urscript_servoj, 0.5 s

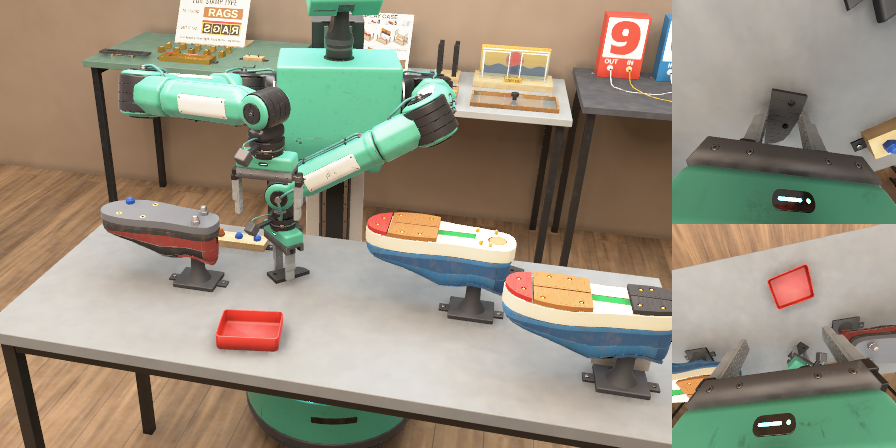R joints 108 30 -95 83 -76 96 -113, 652 -155 283, 1 0 -100, -24 -97 0, 110. L joints 102 -7 -118 97 100 -61 40, 438 -135 18, 0 1 -100, -85 -52 -1, 44. Torso joints 561. Base. Camera 1942 -64 907, -89 3 -45, 2 100 2
servoj([1.8829, 0.5284, -1.6505, 1.4486, -1.3239, 1.6794, -1.9775]) # right
rq_move(1) # right
servoj([1.7743, -0.1199, -2.0606, 1.6850, 1.7375, -1.0572, 0.6904]) # left
rq_move(152) # left
set_torso([0.561])
set_base([0.000, 0.000, 0.0000])

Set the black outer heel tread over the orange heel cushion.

servoj([1.8822, 0.5288, -1.6509, 1.4505, -1.3246, 1.6782, -1.9762]) # right
rq_move(0) # right
servoj([1.8866, -0.0584, -1.9462, 1.7337, 1.8437, -1.1604, 0.5933]) # left
rq_move(166) # left
set_base([0.000, 0.000, -0.0001])
